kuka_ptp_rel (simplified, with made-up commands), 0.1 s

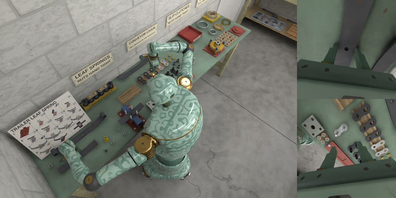R joints 117 76 -80 127 159 -136 54, 375 -331 242, 1 0 -100, 78 -62 1, 55. L joints 86 66 -88 85 -123 93 -116, 516 453 13, 0 0 -100, 96 -28 0, 45. Torso joints 246. Base. Camera -60 472 1268, 27 -46 -85, -86 -51 0

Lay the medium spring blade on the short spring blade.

L: PTP_REL {A1 0.53, A2 0.35, A3 0.02, A4 0.83, A5 -0.21, A6 0.70, A7 0.16}
L: GRIP(34.6)
